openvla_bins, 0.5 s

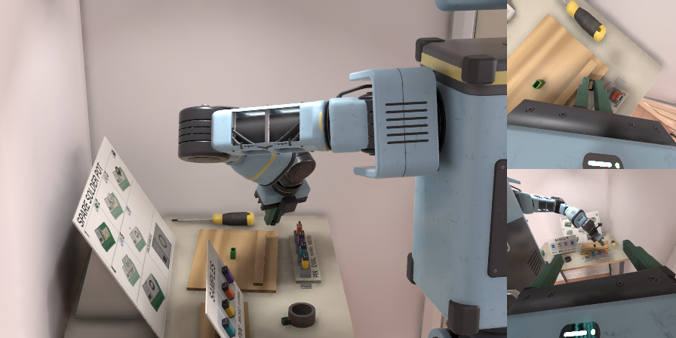R 546 -110 1775, -99 8 7, 2 -46 89, 110. L 44 113 1949, -21 64 74, 90 -17 40, 11. Base. Camera 955, 1 -92 -40

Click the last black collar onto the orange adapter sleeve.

128 128 128 128 128 128 255 168 119 134 128 190 154 0 128 128 128
